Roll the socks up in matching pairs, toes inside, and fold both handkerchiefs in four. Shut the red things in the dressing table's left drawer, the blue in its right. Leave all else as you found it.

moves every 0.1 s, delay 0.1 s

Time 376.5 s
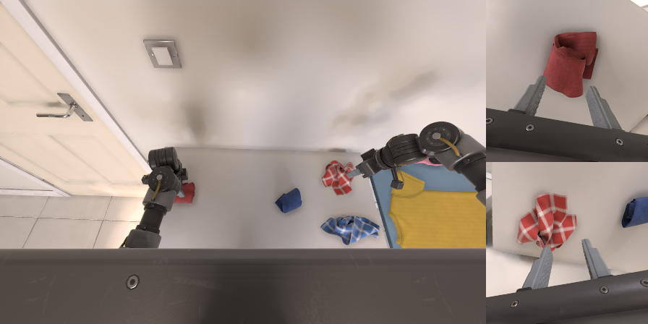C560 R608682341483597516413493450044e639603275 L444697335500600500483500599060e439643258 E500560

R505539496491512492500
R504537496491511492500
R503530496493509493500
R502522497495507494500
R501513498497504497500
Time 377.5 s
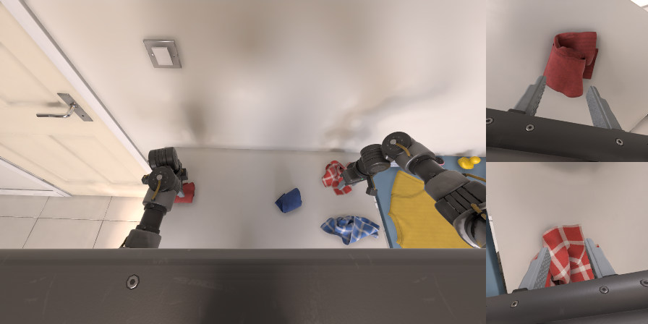C560 R611703338500600500404500472051e627610284 L444697335500600500483500599060e439643258 E500560

R501503500
R502507499500500500495
R503512498
R503515498499501499494
R502516499
R501515500
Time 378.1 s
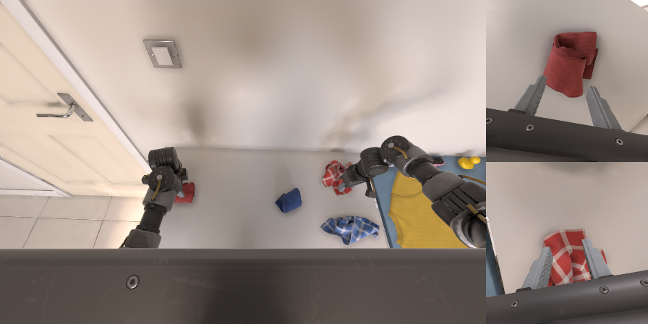C560 R612708338500600499404500472045e624612285 L444697335500600500483500599060e439643258 E500560

R501512500
R499509500
R499505500
hold
hold
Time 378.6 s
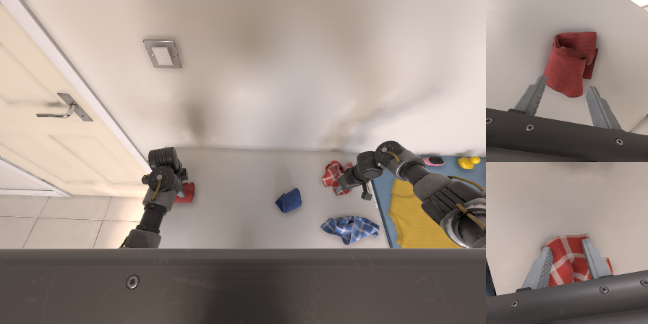C560 R612713338500600499404500472045e622614285 L444697335500600500483500599060e439643258 E500560

hold
hold
R500502500
R500504500
R500504500
R500504500
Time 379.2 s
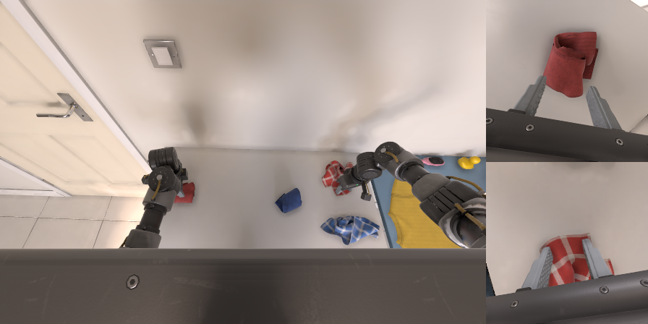C560 R612715338500600499404500472045e621614285 L444697335500600500483500599060e439643258 E500560

R500504500
R500504500
R500500500
hold
hold
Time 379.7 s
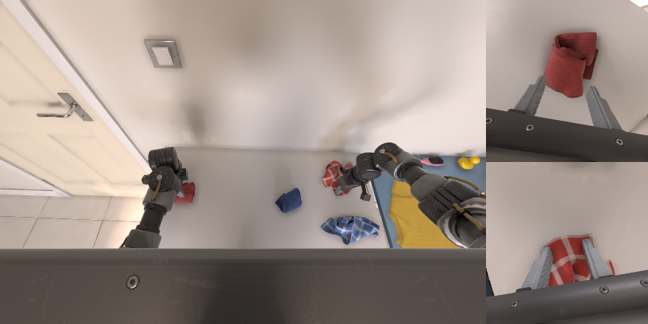C560 R613715338501600500404501472045e621614286 L444697335500600500483500599060e439643258 E500560

hold
hold
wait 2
R499501500
R499502500
R500503499
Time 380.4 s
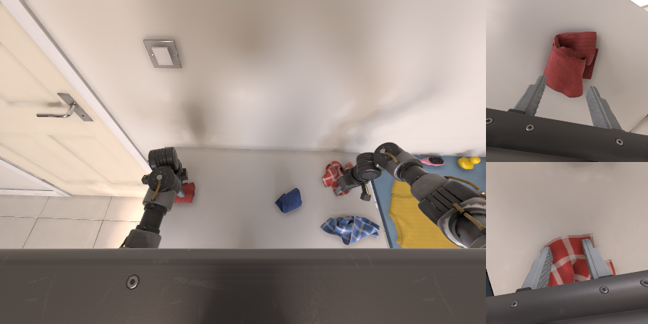C560 R612715338501600500404500472045e621614286 L444697335500600500483500599060e439643258 E500560

R500503499500500501496
hold
hold
hold
R499502499499500500497
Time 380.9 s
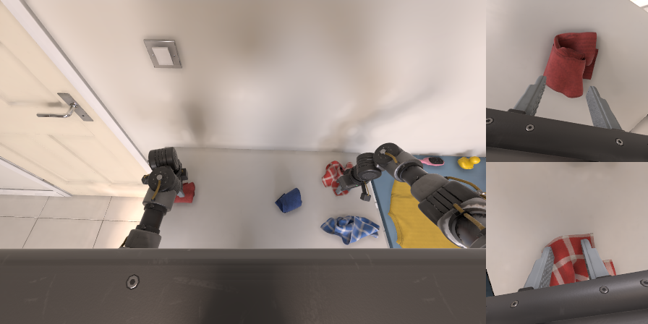C560 R613715338500600500404500473041e621614286 L444697335500600500483500599060e439643258 E500560

hold
R499503499500500501497
hold
R499503499499500501496
hold
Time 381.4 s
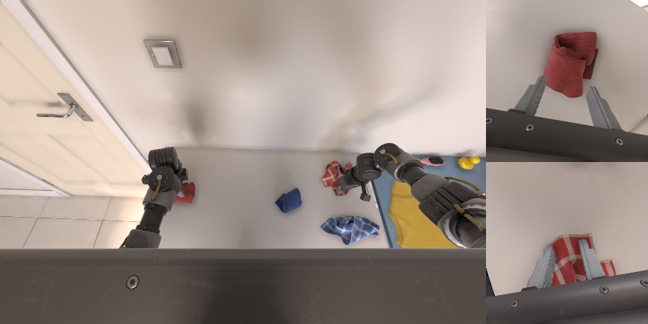C560 R613715338501600501404501473032e621614286 L444697335500600500483500599060e439643258 E500560

R499502499499499500497
hold
R499503499500500501497
hold
R500503498500500501496
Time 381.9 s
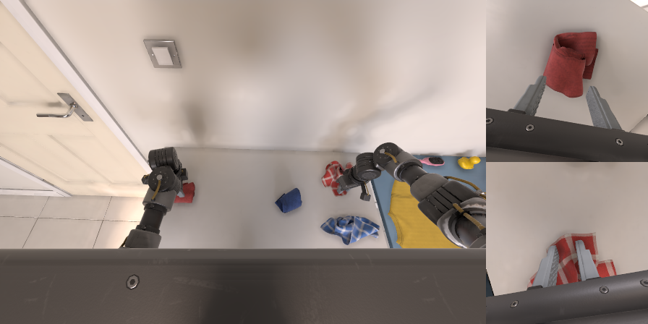C560 R613715338501600500404501473026e621614286 L444697335500600500483500599060e439643258 E500560

hold
R500502499499500500495
hold
R499503499
hold
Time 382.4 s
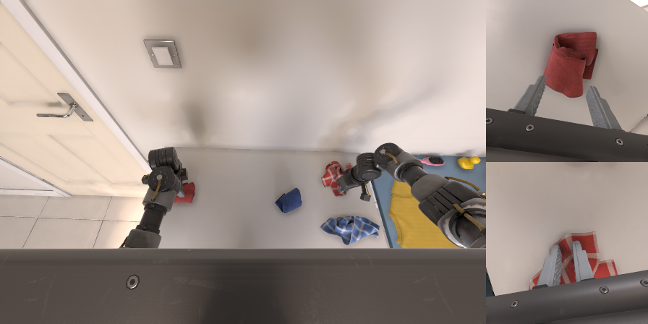C560 R613715338501600500404501473018e621614285 L444697335500600500483500599060e439643258 E500560

R499503499499500501495
hold
R499503499500499500493
R499503499500499500493
R500502498
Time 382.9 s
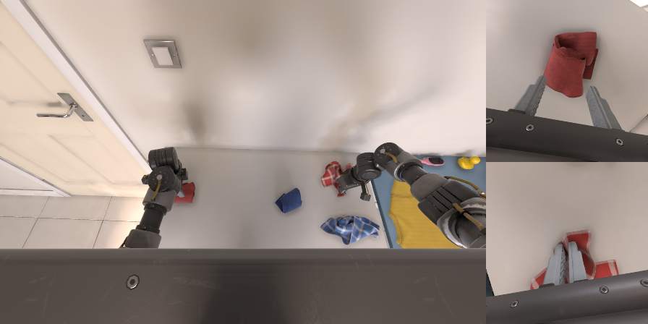C560 R613715338501600500404501472003e621614285 L444697335500600500483500599060e439643258 E500560

hold
R500503499499500500495
hold
hold
hold
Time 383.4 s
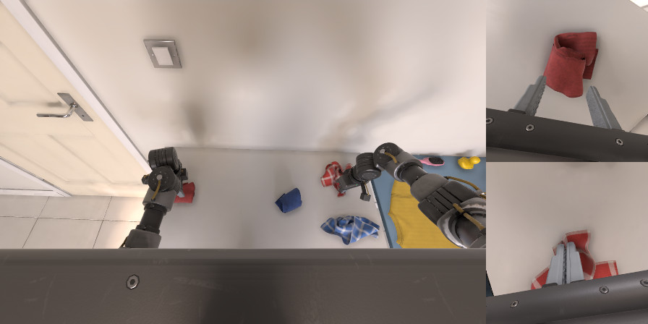C560 R613715338501600500404501472002e621614286 L444697335500600500483500599060e439643258 E500560

R500496499500500501500
R500488500501499502500
R501477501502499502500
R501469501502498503500
R500466501502498503500
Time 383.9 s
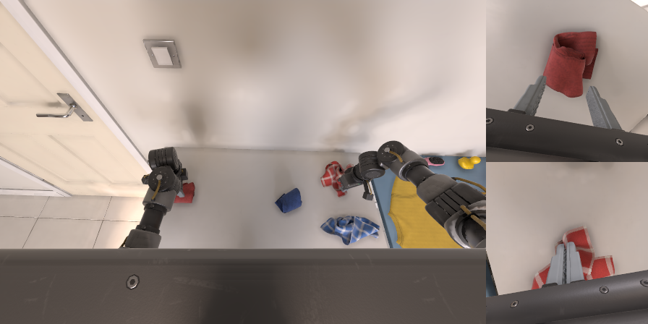C560 R612707338498600503404499471002e627612282 L444697335500600500483500599060e439643258 E500560

R499467501502498503500
R499467503503497504500
R499466504505496505500
R499467504507495506500
R498466504508495507500
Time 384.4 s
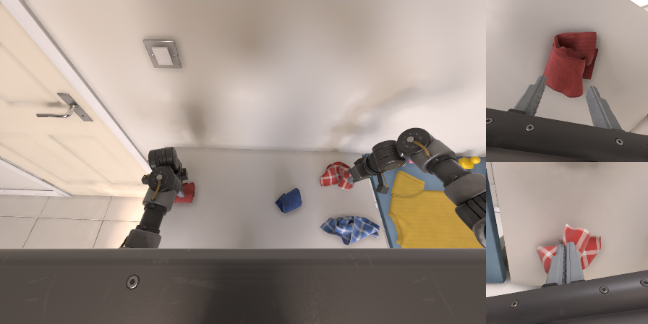C560 R612690340491599509406495466002e636605276 L444697335500600500483500599060e439643258 E500560

R498465505509494508500
R498466505509494508500
R498466506509494508500
R498466506509494508500
R498465506509494508500
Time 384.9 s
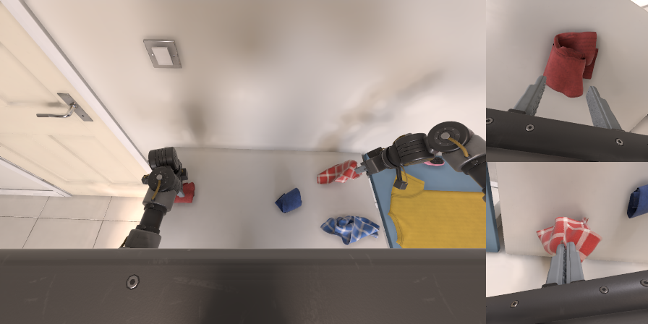C560 R611672342477594523411489455002e646598268 L444697335500600500483500599060e439643258 E500560

R498465504509495507500
R498466503509495507500
R497467503509494507500
R495467502509495507500
R493467501509496507500
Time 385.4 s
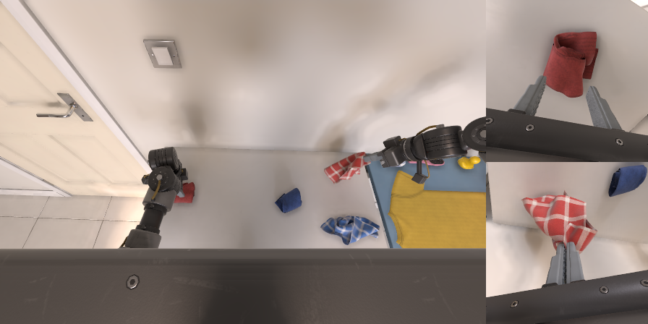C560 R610654345462586535418487444002e653590261 L444697335500600500483500599060e439643258 E500560

R491466501510496507500
R489466500510496507500
R486466500509496507500
R484467500509496507500
R483468499509496507500
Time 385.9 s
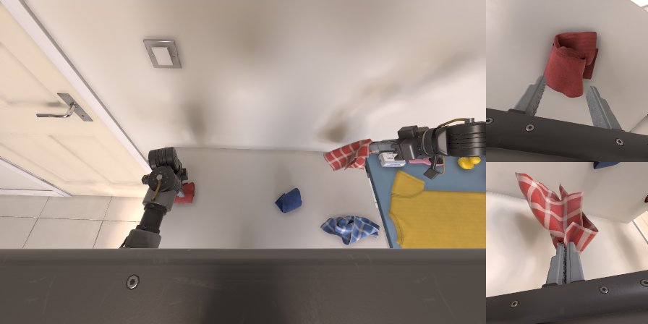C560 R604636345450573546424488436002e657583254 L444697335500600500483500599060e439643258 E500560

R482469498509496506500
R485474498508496505500
R489481499506497504500
R494490500
R498497500
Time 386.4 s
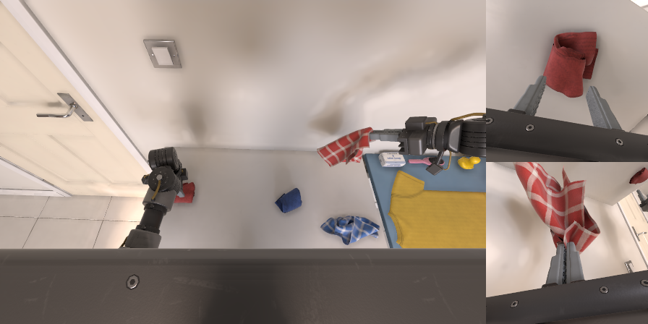C560 R597622344441562552429490430002e659580250 L444697335500600500483500599060e439643258 E500560

R500500500500500501500
hold
hold
hold
hold
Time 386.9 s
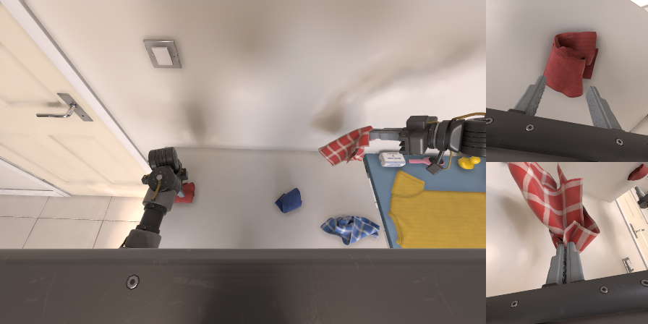C560 R597622344440561552429490430002e659580250 L444697335500600500483500599060e439643258 E500560

hold
hold
hold
hold
hold
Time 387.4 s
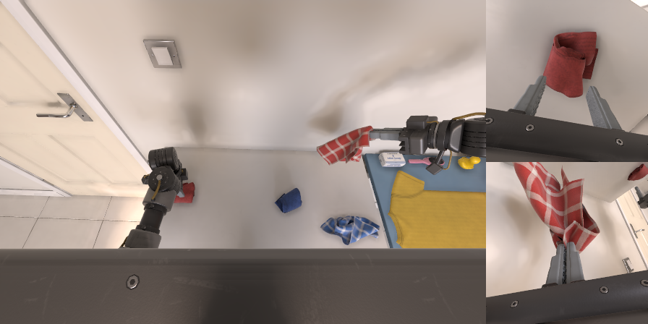C560 R597622344440561552429490430002e659580250 L444697335500600500483500599060e439643258 E500560

hold
hold
hold
hold
hold
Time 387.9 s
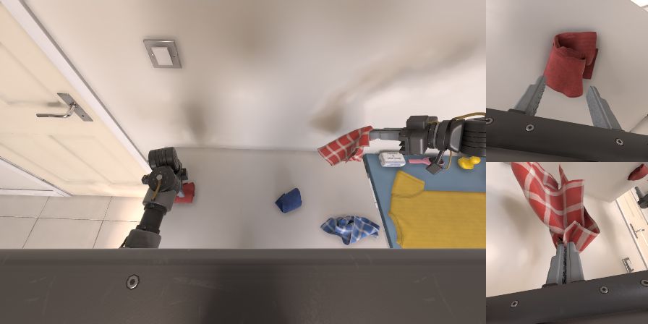C560 R597622344440561552429490430002e659580250 L444697335500600500483500599060e439643258 E500560

hold
hold
hold
hold
hold
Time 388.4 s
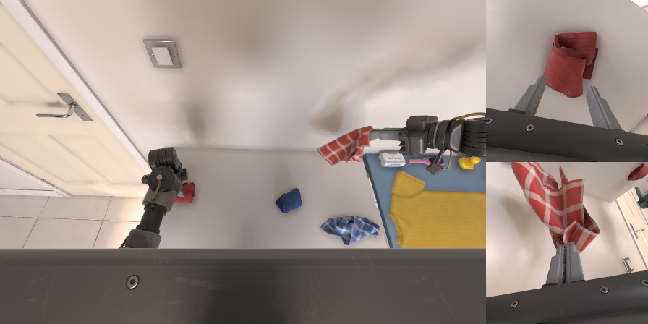C560 R597622344440561552429490430002e659580250 L444697335500600500483500599060e439643258 E500560

hold
R496500499 L500499499502503501500
R491500499 L501498498504507502500
R486500498 L501497496506512503500
R482500497 L501497495507515503500
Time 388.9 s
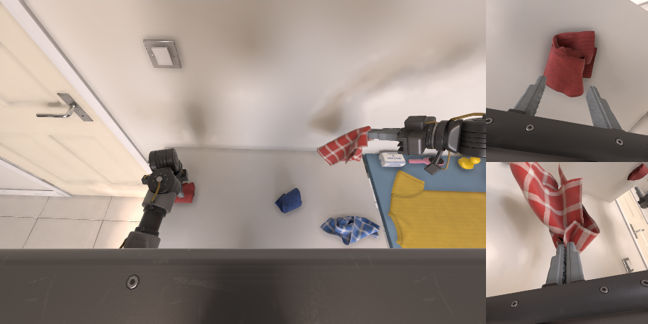C560 R594622344440561552429490430002e658582250 L444697334498600504490496599060e437643254 E500560

R481500497 L501497495507516503500
R481500497501500499500 L501496495508517504500
R481500497 L502496495508516504500
R480501497 L503496495508516504497
R480500498 L502496495508516504500
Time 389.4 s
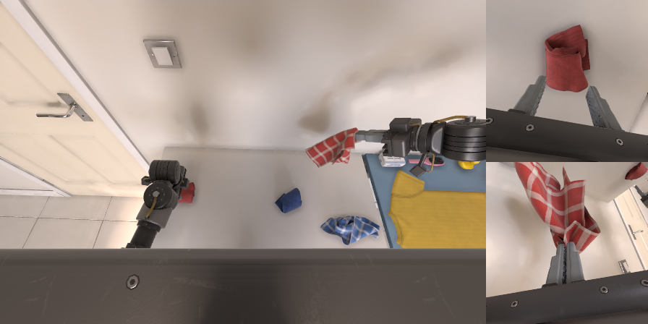C560 R584623342441562552429491430002e655587253 L445695332495598519521482596060e431644245 E500560

R480500498 L502496495508517504500
R481500498 L502496495508517503500
R481501497 L502496495508516503500
R482501497 L503496495508516504500
R481500497 L503496495508516504500
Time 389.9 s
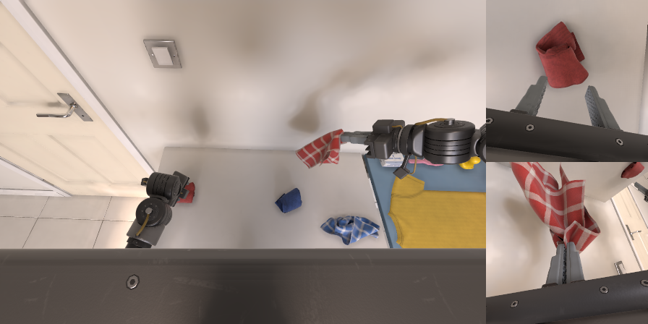C560 R574623341441562552429491430002e652593258 L447692329496594535550471582057e424643235 E500560

R481500498 L502496494508517504500
R480500497 L503496495508517504500e482495485
R481500497 L504496495508516503500e479494487
R481501497 L504495494508516503497e479493488
R481501498501500499500 L503495494508516504500e480493488
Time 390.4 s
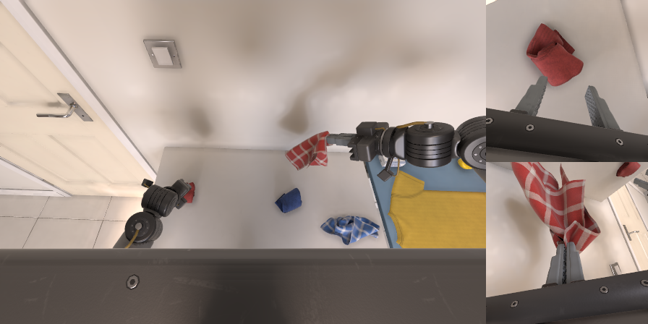C560 R564623340441561552429491430002e647598264 L448690326503587549574465558057e414640228 E500560

R480500498 L504496494509517504500e479492490
R481500497 L504496494508517503500
R481500497 L503495494508516504500
R481500497 L504495494508516504500
R481501498 L504496494508516504500
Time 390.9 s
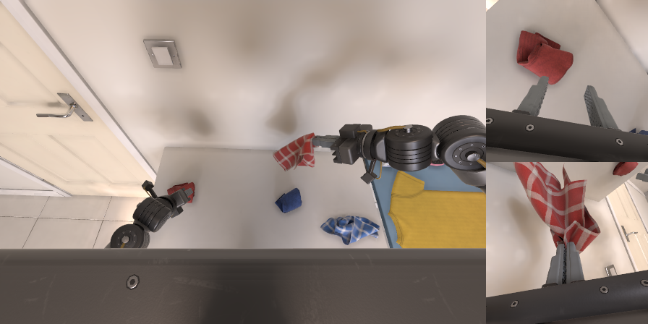C560 R554623339442561553429492430002e641603270 L450688323513580559590465527054e404636223 E500560

R481501498 L504496494508517503500
R481500497 L504496494508517503500
R481500497 L503495494508516504500
R481501497 L504495493508516504500
R481500498 L505495493508517504500
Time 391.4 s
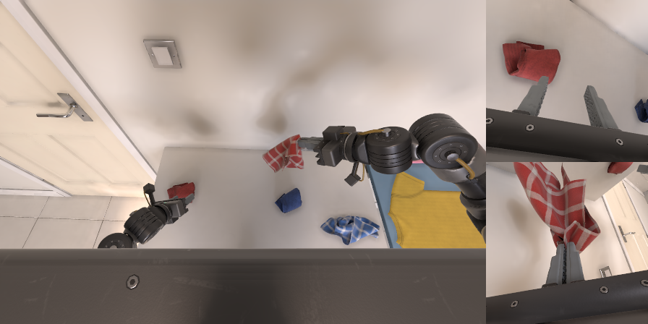C560 R543624337442562553429492430002e634607278 L452685320527572564595470494054e394631221 E500560

R481500498 L505495493508517504497
R481500498501500499500 L504496493508516504500
R481501497 L504496493508516503500
R481501497e487500516 L504496492508517503500
R481500497e490495518 L504495492508517504500
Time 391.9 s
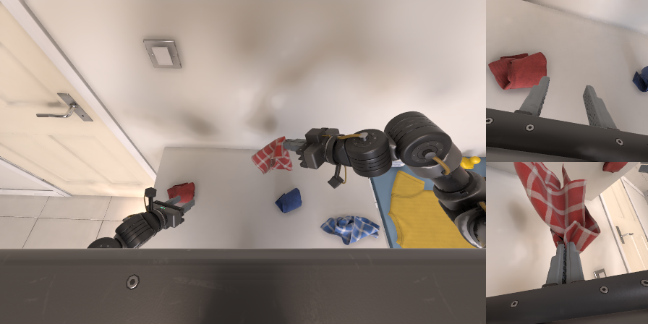C560 R532624336442562554428493430002e626610286 L455682316543564564589481458051e385625222 E500560

R481500497e487496518 L504495492508516504500
R481500498e484500516 L504496492508516504500
R481501498e485497516 L504496492508516504500
R482500497e488493518 L504496492508516504500
R485500497500501500500e489495514 L503497494506513503500
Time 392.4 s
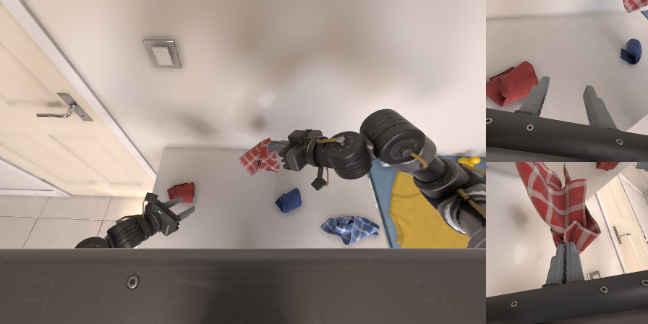C560 R522624335442562554428493431002e619608295 L457680311557559558573496432051e378620225 E500560

R490500498e490498509 L502498496504510502500
R495500499500500500500e494500505 L502498497
L501499498501502500500
R500500500
hold
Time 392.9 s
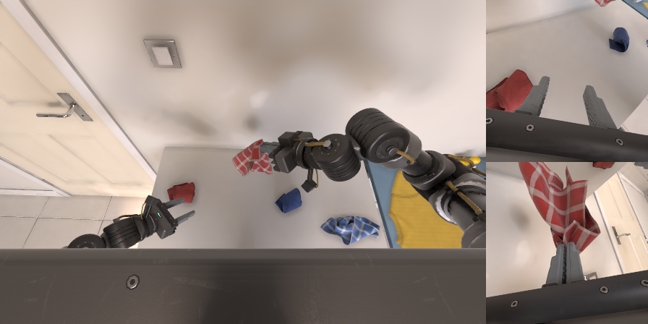C560 R519624334443562554428493431002e616607298 L458679310561557555567500425051e376619227 E500560

hold
hold
hold
hold
hold
